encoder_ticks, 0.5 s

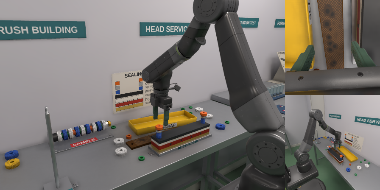R joints -10 37 88 0 55 102, 550 21 872, 0 0 -100, -100 3 0, 72. Torso joints 391. Base. Camera -174 582 1283, 80 -51 -30, -54 -84 0
1933,2470,3050,2046,2673,3208,72,391,0,0,2048

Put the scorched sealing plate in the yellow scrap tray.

1907,2538,3071,2046,2584,3239,72,391,0,0,2048
